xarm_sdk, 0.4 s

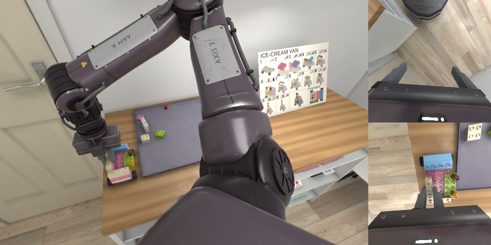R 448 -244 90, 1 0 -100, -72 -70 -1, 14. L 504 90 140, 0 0 -100, 0 100 0, 110. Base. Head -63 43. Camera 93 -74 545, 33 -65 -68, -89 -45 0
right.set_servo_cartesian([447.8, -243.8, 89.8, -179.7, -0.3, -45.7])
right.set_gripper_position(111)
left.set_servo_cartesian([503.6, 89.9, 140.1, 179.9, -0.1, -180.0])
left.set_gripper_position(850)
base.move(0.0, 0.0, 0.0)
head.move(-62.9, 43.1)

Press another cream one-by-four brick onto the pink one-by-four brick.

right.set_servo_cartesian([447.6, -243.6, 88.0, -179.9, 0.2, -45.7])
right.set_gripper_position(188)
left.set_servo_cartesian([504.0, 90.0, 139.7, 179.9, -0.1, -180.0])
base.move(-0.1, 0.0, 0.0)
